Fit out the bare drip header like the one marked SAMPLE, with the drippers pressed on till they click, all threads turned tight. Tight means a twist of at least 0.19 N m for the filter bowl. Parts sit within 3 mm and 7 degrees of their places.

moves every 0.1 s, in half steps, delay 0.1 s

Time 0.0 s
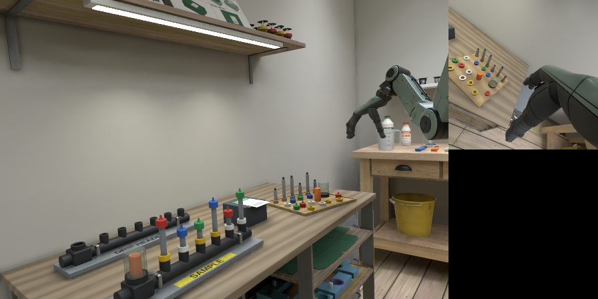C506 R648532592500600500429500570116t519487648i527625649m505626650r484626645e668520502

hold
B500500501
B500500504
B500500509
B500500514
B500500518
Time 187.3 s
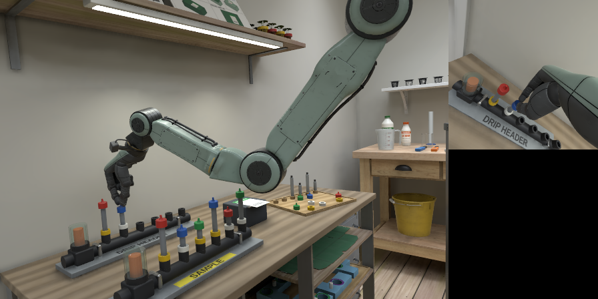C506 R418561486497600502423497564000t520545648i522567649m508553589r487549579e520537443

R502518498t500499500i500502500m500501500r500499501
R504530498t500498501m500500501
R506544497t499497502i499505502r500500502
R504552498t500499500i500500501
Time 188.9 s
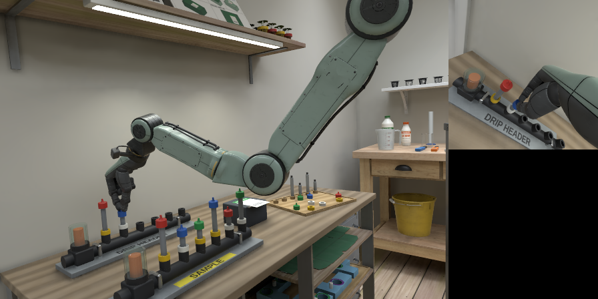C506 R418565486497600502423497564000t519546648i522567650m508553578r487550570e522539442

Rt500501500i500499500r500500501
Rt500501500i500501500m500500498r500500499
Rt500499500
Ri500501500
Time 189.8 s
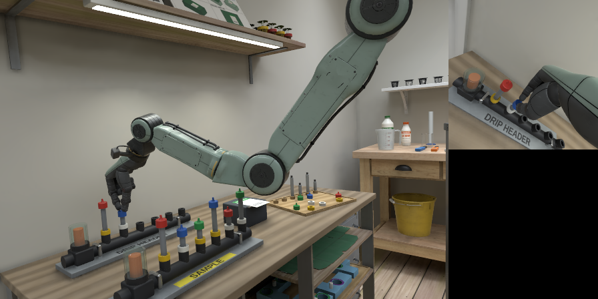C506 R418565486497600502423497564001t519542648i521571650m508553578r487550570e522538442

Rm500500507r500499506
Rm500501505r500499504
Rr500500503
R500498500m499500503
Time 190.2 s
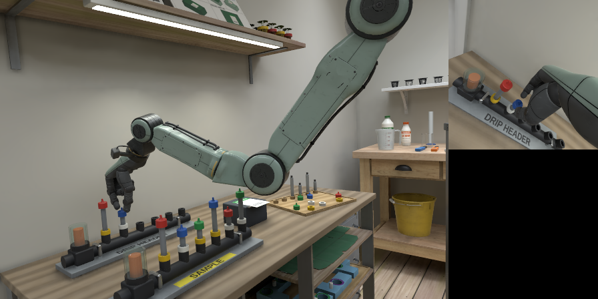C506 R418565486497600502423497564015t519533648i520580650m508552586r487548578e522539442

R500496500r500500501
R500490500
R500482500
R513482510500502500500
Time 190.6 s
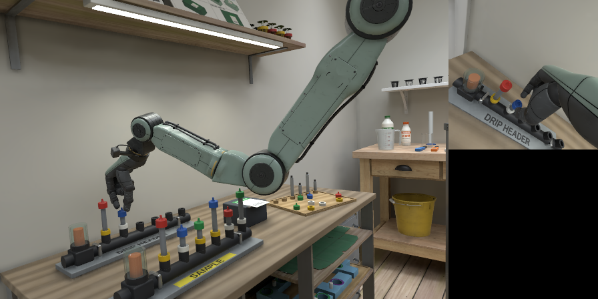C506 R418564486497600502423497564015t519532648i520580650m508552589r487548580e522538442

R535492526500504500500
R559500543500506500500
R578500555500508500500
R586500560500508500500
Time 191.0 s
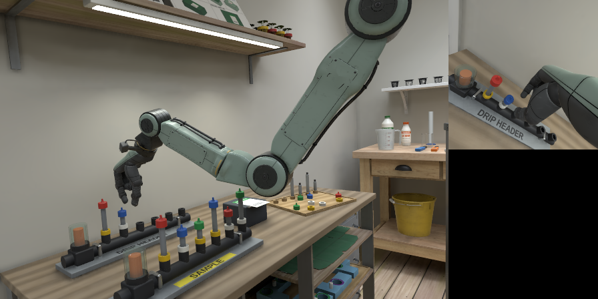C506 R426561492497600502425496566015t519532648i521580650m508552589r487548580e526541444

R587502563500508500500
R587502563500508498500
R587500563500508498500
R585500562500510498500
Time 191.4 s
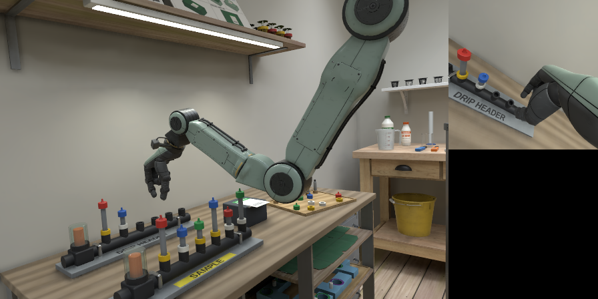C506 R445561506497600503429496570015t519532648i521580650m508552589r487548580e537546447

R587502563500510498500
R587500563500508498500
R585500562500508500500
R585500562500510500500
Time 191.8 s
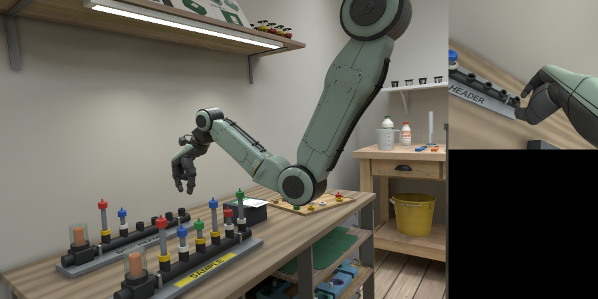C506 R465561520497600503434496575015t519532648i521580650m508552589r487548580e546549450

R588502561500510498500
R587500563502508498500
R585500562500508498500
R585500562500510500500
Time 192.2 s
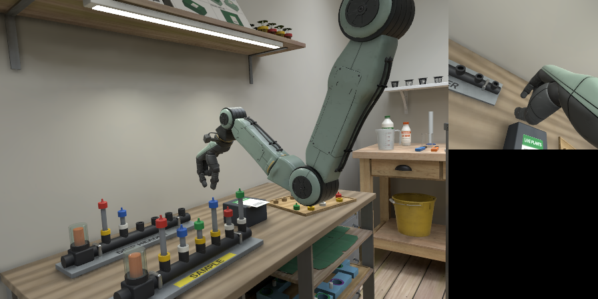C506 R484561534497600503439496579015t519532648i521580650m508552589r487548580e554550454

R585500562500510500500
R587500563500508498500
R588500561502508498500
R588500561502510500500
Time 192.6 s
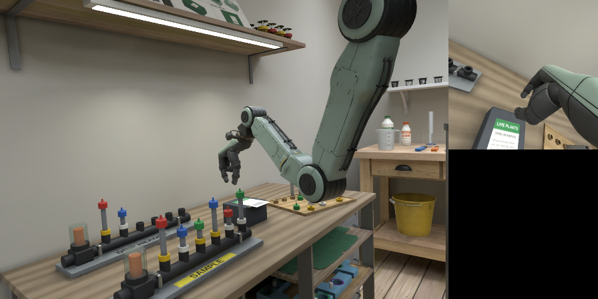C506 R503561548498600503445496583015t519532648i521580650m508552589r487548580e560550459

R587500563500510500500
R587500563500508498500
R585500562500508498500
R585498562502510500500
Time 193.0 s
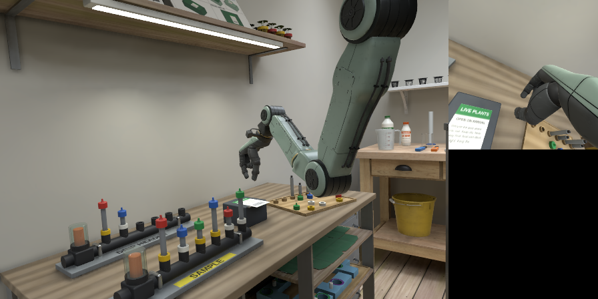C506 R523562562498600503450496587015t519532648i521580650m508552589r487548580e566548465

R588500561502510500500
R588500561502508498500
R587500563500508498500
R585500562500510500500
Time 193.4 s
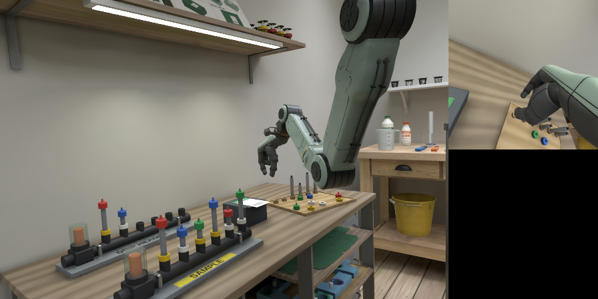C506 R543562576498600504456496590015t519532648i521580650m508552589r487548580e572545473

R585500562502510500500
R588500561502508498500
R588498561502508498500
R585498562502510500500
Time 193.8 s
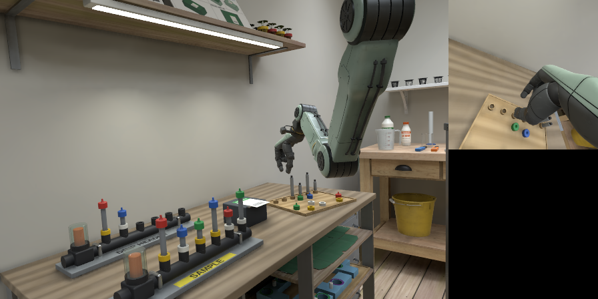C506 R562562590498600504462496592015t519532648i521580650m508552589r487548580e579539482

R585500562502510500500
R588500561500508498500
R586502560500508498500
R580512560502508500500
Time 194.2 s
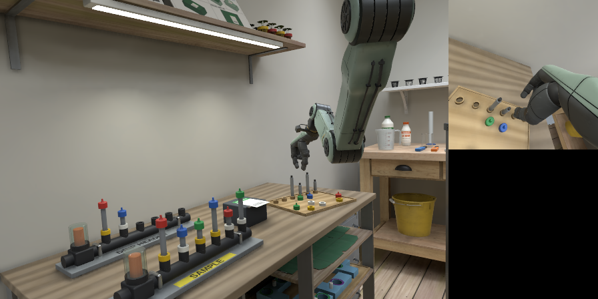C506 R582562604498600503468496595015t519532648i521580650m508552589r487548580e588530492

R572528553502508500500
R556542541502506498500
R528554521
R507550507502502498500
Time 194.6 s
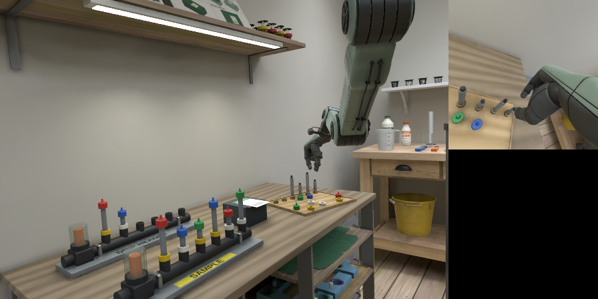C506 R598568615498600503473497596015t519532648i521580650m508552589r487548580e595519501

R498526500
hold
hold
hold
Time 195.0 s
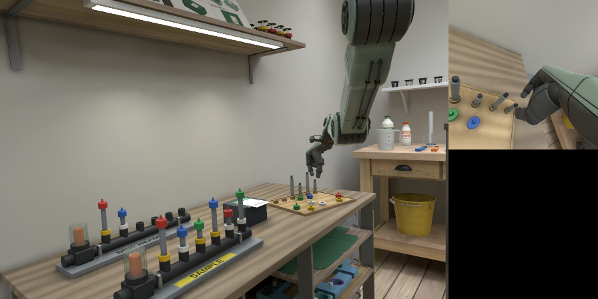C506 R599574616499600504474496597015t519532648i521580650m508552589r487548580e595519501

R498516500502500500500t500502500i500498500
R498532500t501501500i500499500
R498538500t501505499i501495499m500500498r500500498
R500532500t500501500i500499500m500501501r500500501
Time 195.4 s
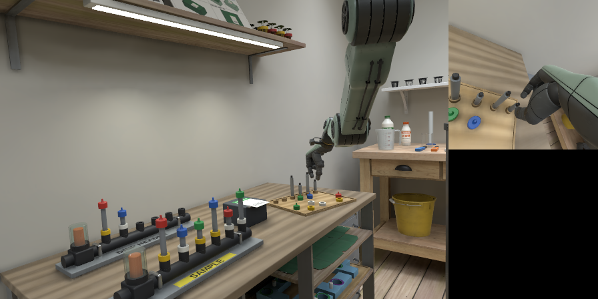C506 R599578616499600505474495597013t519533648i521580650m508552589r487548580e595519501

R500526500t500501500i500498500m500501501r500500501
R500518500t500505499i500495499m500500498r500500498
R498508500t499498501i499501501m500500501r499500500
Rt500502500i500498500m501500500r500500499
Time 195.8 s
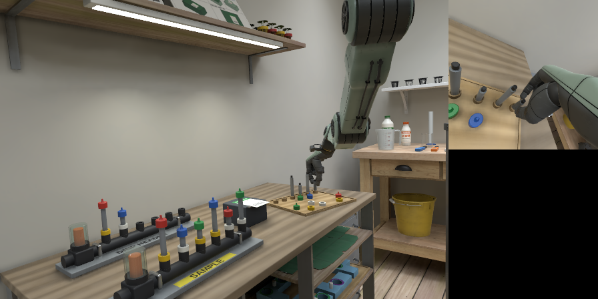C506 R599584616499600505474495597009t520536648i521576649m508553588r487548579e595518502

Rt500497501i500502501m500500502r500500501
Ri500501500
Rt500500501i500499500r500500501
Rt500504500i500495500
R500502500t500505500
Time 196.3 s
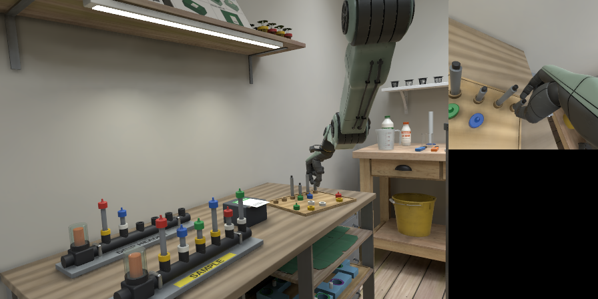C506 R598584616499600505474495597010t520535649i521576650m508552589r486548579e595519502

Rt500505500i501495500
Rt500504500i501495500
Rt500504500i501495500
Rt500503499i500497499
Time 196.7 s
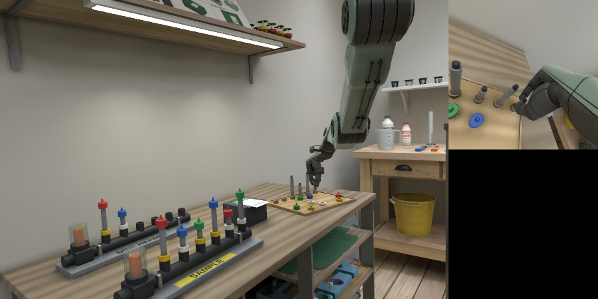C506 R598584616499600505474495597002t520540649i522571651m508552589r486548580e595518502

Rt501509497i501492497m500500497r500500498
R500496498t501515495i502486495m500500496r500500496
R500472498t502516494i503485494
R500444500t502516495i503484494m500500496r500500496
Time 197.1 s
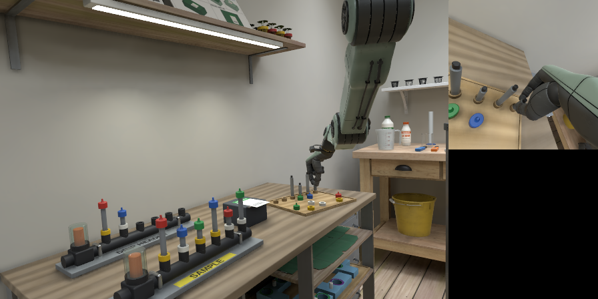C506 R599583616499600505474495597000t519542648i522569650m508552586r486548577e595519501

R500418500m500500496r500500497
R496404496m500500496r500500497
R482402486498496500500m500500496r500501497
R463412475
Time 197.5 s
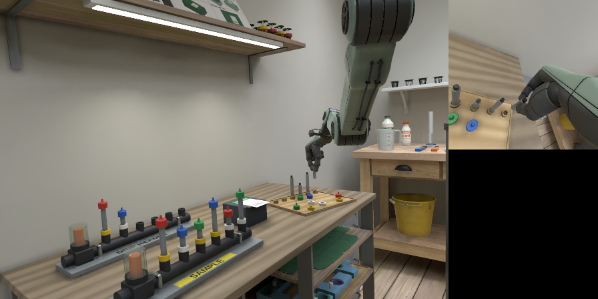C506 R598565615499600505474495596000t519542648i523569650m508552582r487548573e595520501

R442436461500494502500m500500496r500501497
R424464447500492502500
R412488439498490500500m500501497r500501497
R410500439498490500500
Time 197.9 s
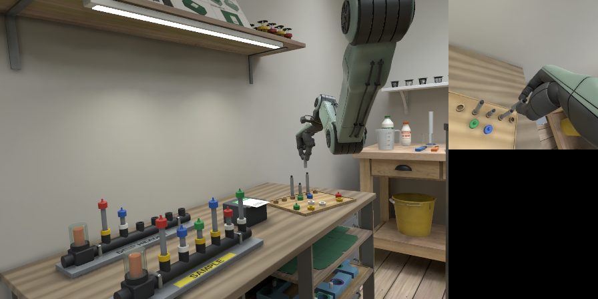C506 R584552606499600506469494595000t519542648i523569650m508553577r486550569e590526496

R412504439498490500500
R412506439498490500500r500501499
R410506439498490502500
R410506439498490502500
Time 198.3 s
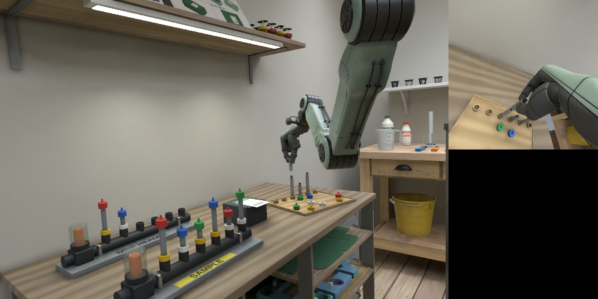C506 R565553592499600506462494592000t520542648i523569650m508554576r486551567e581535487

R410504439498490502500
R410504439498492500500
R412504439498492500500
R412504439498490502500
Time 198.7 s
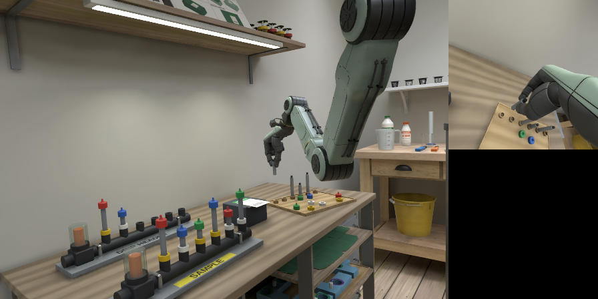C506 R545554579498600505457495590000t519542648i523569650m508554576r486551567e574541479

R412504439498490502500
R412504439498490500500t503516495
R414504442500490500500
R414504442500490502500
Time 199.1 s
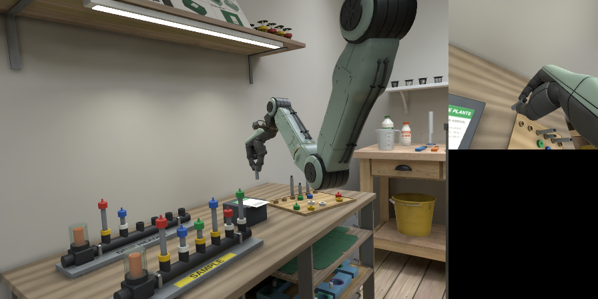C506 R525555565498600505450495586000t520542648i523569650m508554576r486551567e567545471

R414504440500492502500
R412502439498492500500
R412502439498490500500
R414504440500490500500
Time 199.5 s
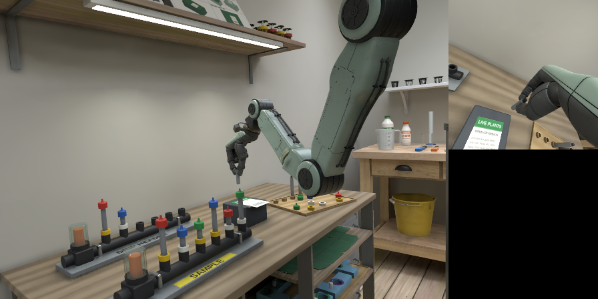C506 R506555552498600504444495583000t520542648i523569650m508554576r486551567e560548464

R414504440500492502500
R414502440500490502500
R412502439500490500500
R412504441498492500500
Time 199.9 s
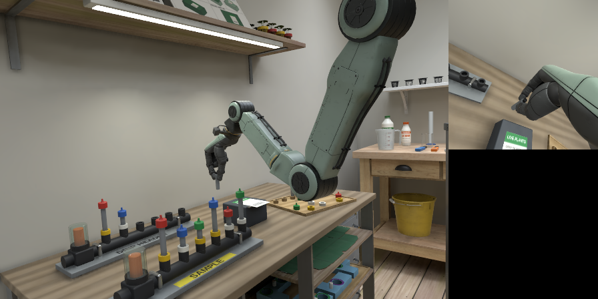C506 R487556538497600504438495579000t520542648i523569650m508554576r486551567e554549458

R412504441498490502500
R414502440500490502500
R414502440500492502500
R414502440500492502500
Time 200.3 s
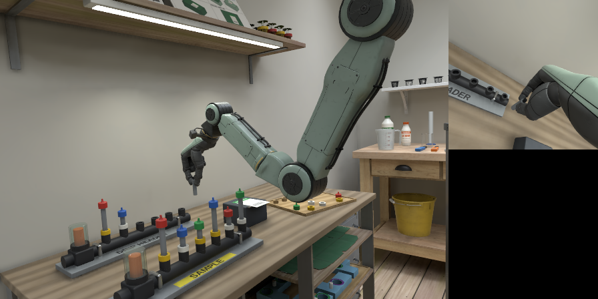C506 R467557525497600504433495574000t520542648i523569650m508554576r486551567e546548454

R414504440500490500500t504516495
R412504441500490500500
R412504441500490502500
R414502440500490502500
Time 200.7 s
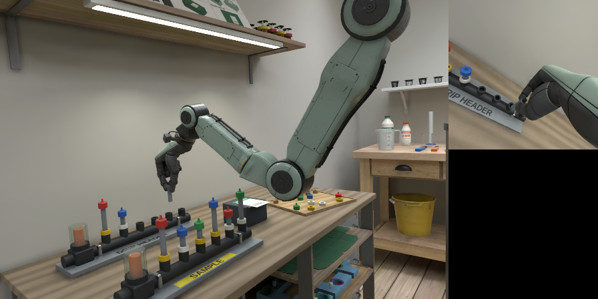C506 R447558511497600504428495569000t521542648i523569650m508554576r486551567e538545451

R416510440500492502500
R420518444500492502500
R444534461
R470540478500496502500
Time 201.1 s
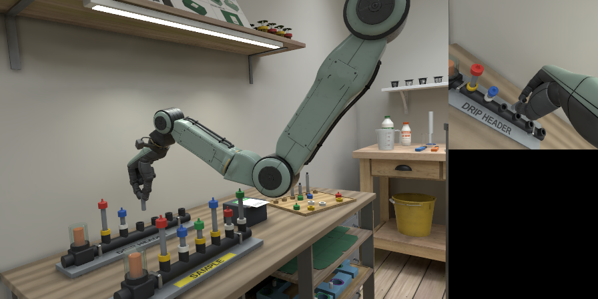C506 R429561498497600503424495565000t521542648i523569650m508554576r486551567e528541447

R491528491
R500510500
hold
hold
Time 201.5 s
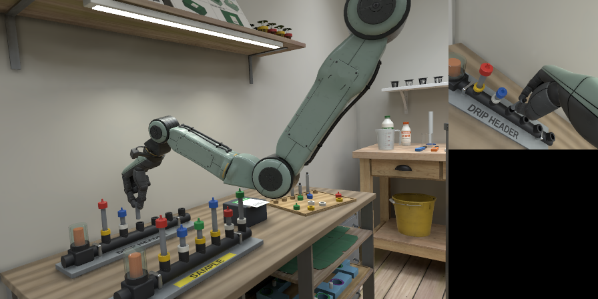C506 R427566497496600503423495564000t521542648i523569650m508554576r486551567e528542446

R502508502502500498500
R504516502504500496500
R502518502504500496500
R500518500
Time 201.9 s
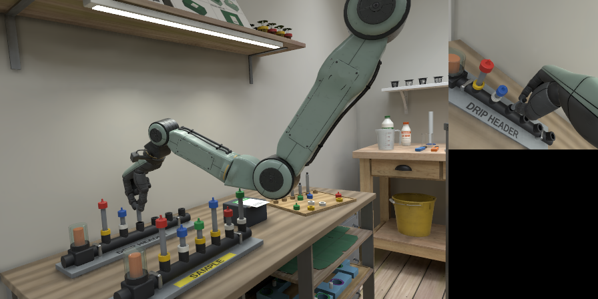C506 R428568497498600505423495564000t521542648i523569650m508554576r486551567e529542445

R500520500
R500520500
R502516500
hold
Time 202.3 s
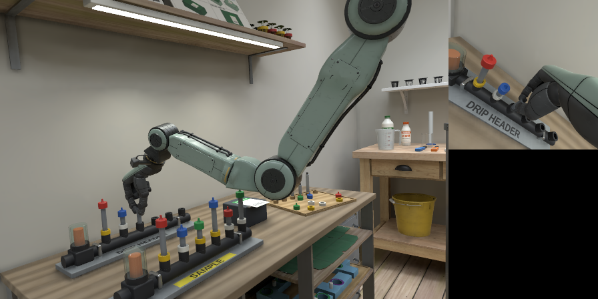C506 R427571497498600506423494564000t521542648i523569650m508554576r486551567e529542445

R500512500
hold
Rt502512496i501488496
R502506500t500504499i500496499
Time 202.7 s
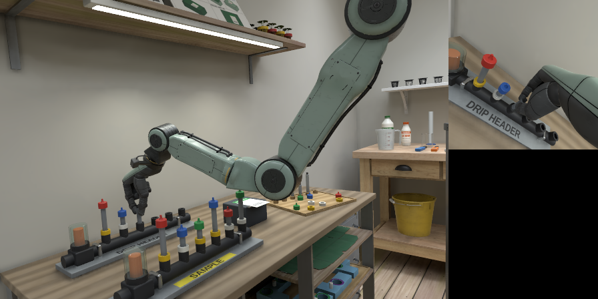C506 R427571497498600506423494564000t521542648i523569650m508554576r486551567e529543445

R502502500t500499500i500501500
hold
Rt500499500
Ri500501500
R500496500t500497500i500503500
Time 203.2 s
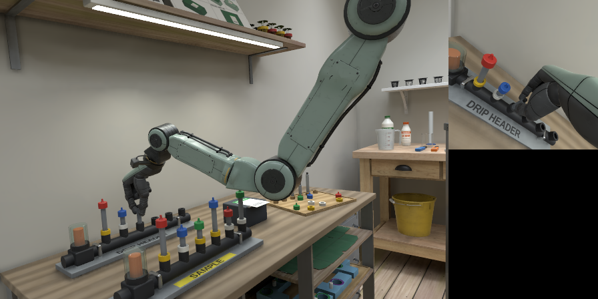C506 R428572497498600506423495564003t521540648i522571650m508554576r486551567e529543445

R500472500t500493500i499507500m500499503r500499504
R506444503500502500500t499491500i498510500m500500505r500499506
R527426511500506502500m500497507r500499506
R552424522500512502500m500499508r500499507
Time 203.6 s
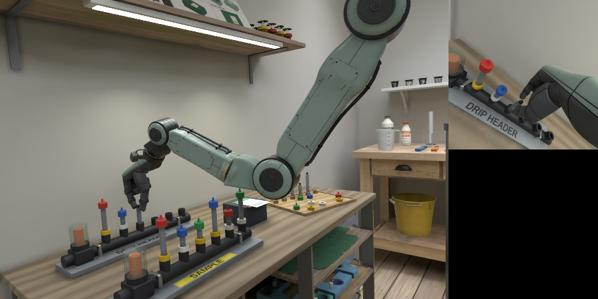C506 R428566497498600506424495564013t521534648i522578650m508553579r486550571e528542445

R577448533498516500500i499501500m500501505r500499506
R594472541498520500500m500502504r500499505
R602488544500522500500m500500503
R602496542500522500500m500500503
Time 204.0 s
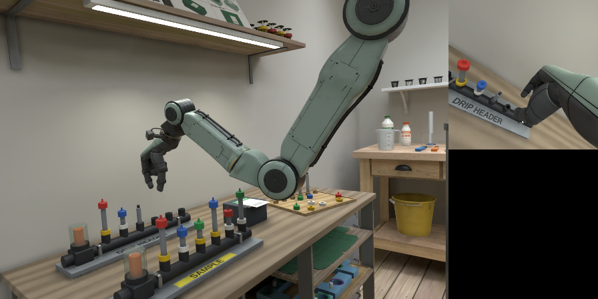C506 R444553504497600505432494573018t520531648i520583650m508553586r487549579e533544447

R602498542498522500500
R602498544498522500500
R602498544498522500500
R602496544500522500500
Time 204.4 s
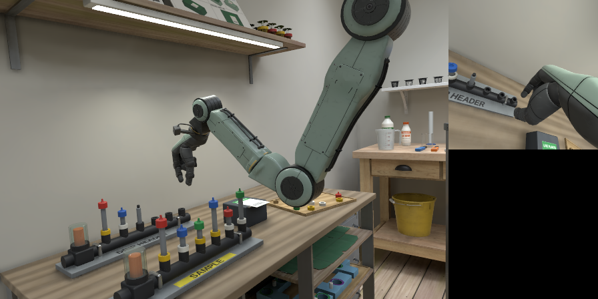C506 R466552514496600505445493583018t520531648i520583650m508552589r487549580e544549448

R602496544500524500500
R602498542500524500500
R602498542500522500500
R604498544498522500500
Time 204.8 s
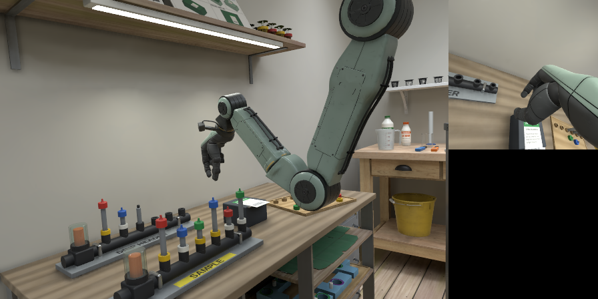C506 R488551523496600506460493591018t520531648i520583650m508552589r487549580e553552448

R602496544498522500500
R600496542500522500500
R600496542500522500500
R602496542500522500500
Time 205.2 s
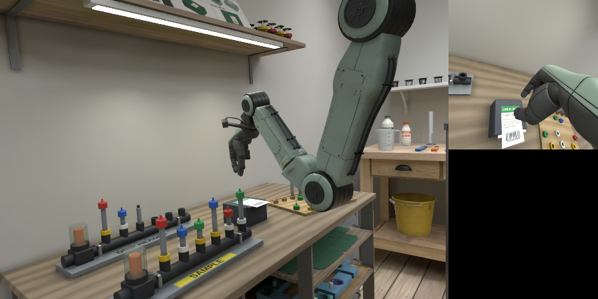C506 R511550533495600505476494597018t520531648i520583650m508552589r487549580e561553449

R602496544500522500500
R600498544500522500500
R600504542500522500500
R600510542500522500500
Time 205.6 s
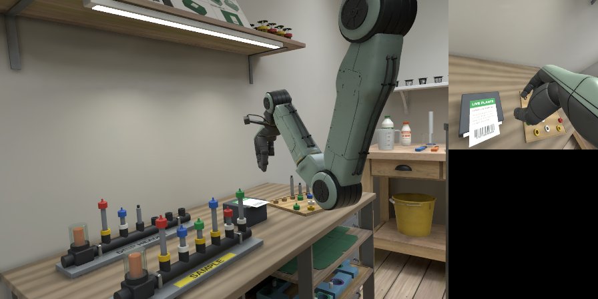C506 R534550543495600506492494600018t520531648i520583650m508552589r487549580e567554452

R598518542500522500500
R596526541500522500500
R594536541500522500500
R592542539500520500500
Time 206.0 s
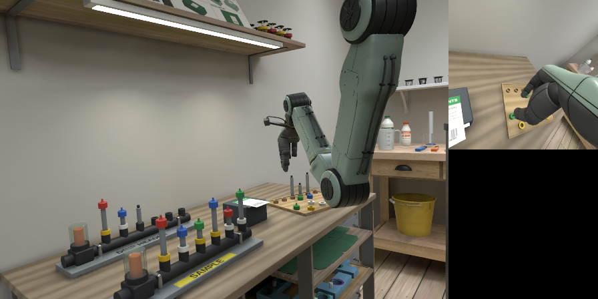C506 R556554552494600506509495599018t520531648i520583650m508552589r487549580e573554454

R592544539500520500500
R590544539502520500500
R590546539502520500500
R590546539500522500500
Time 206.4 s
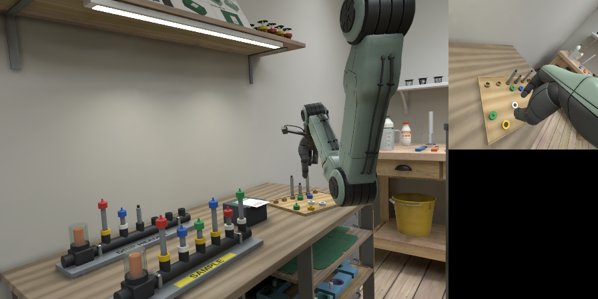C506 R576563561494600506524496597018t520531648i520583650m508552589r487549580e579554454

R592546539500522500500
R592546541502520500500
R588548539502520500500
R584548536502518500500
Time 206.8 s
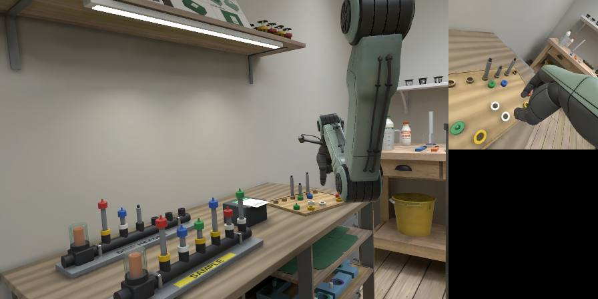C506 R597573569494600506539497592018t520531648i520583650m508552589r487549580e584552458

R565548528500514498500
R542544521500510498500
R519528510502506498500
hold
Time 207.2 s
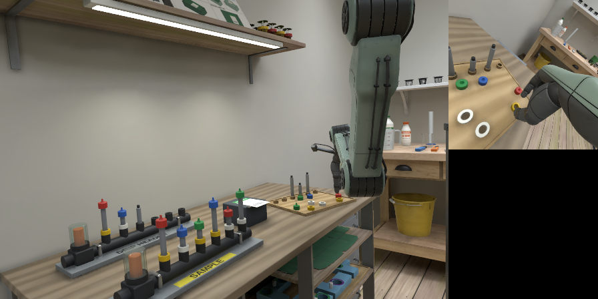C506 R612584576494600506549498587018t520531648i520583650m508552589r487549580e588550462

hold
hold
R498518500
R498534500500498500500
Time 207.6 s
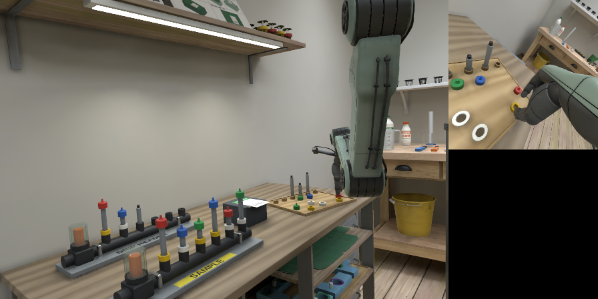C506 R612585576494600507550497586018t520531648i520583650m508552589r487549580e588550462

R498534500
R500526500
R500514498
hold
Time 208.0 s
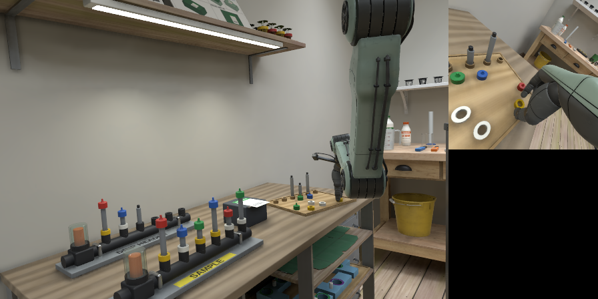C506 R612592576494600507549497587018t520531648i520583650m508552589r487549580e588551460

hold
R500500500t499501500i500497500
Rt499504500i500494500
Rt500504500
